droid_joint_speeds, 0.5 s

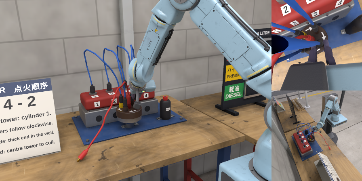R joints 58 37 -9 110 84 -22 -42, 253 -566 163, -10 -68 -72, -99 15 0, 16. Torso joints 540. Base. Camera 615 355 489, -36 -89 -29, -92 38 -4

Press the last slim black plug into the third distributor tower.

[0.01, 0.04, 0.02, 0.00, -0.08, 0.00, 0.09, 0.99, 0.000, 0.000, 0.000, 0.000]
